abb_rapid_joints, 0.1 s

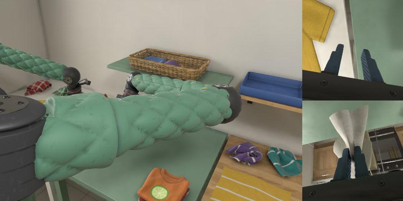R joints 80 26 -97 93 -62 95 66, 655 -2 989, -65 0 -76, 0 -100 0, 9. L joints 86 58 -107 116 70 -68 43, 694 291 942, 14 0 -99, -34 -94 -5, 34. Torso joints 797. Base. Camera -31 -546 1558, 77 43 -46, 50 -87 3
T_ROB_R: MoveAbsJ [80.1,25.9,-97.2,92.6,-62.5,94.9,66.3], vmax, fine, tool0;
T_ROB_R: g_MoveTo 8.7;
T_ROB_L: MoveAbsJ [85.9,57.9,-107.3,116.1,70.4,-68.3,42.6], vmax, fine, tool0;
T_ROB_L: g_MoveTo 34.3;
Set_torso [796.8];
Set_base [0.0,0.0,0.0];

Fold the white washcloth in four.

T_ROB_R: MoveAbsJ [79.4,25.4,-97.5,91.1,-62.9,94.9,65.2], vmax, fine, tool0;
T_ROB_R: g_MoveTo 5.3;
Set_base [0.0,-0.1,0.0];
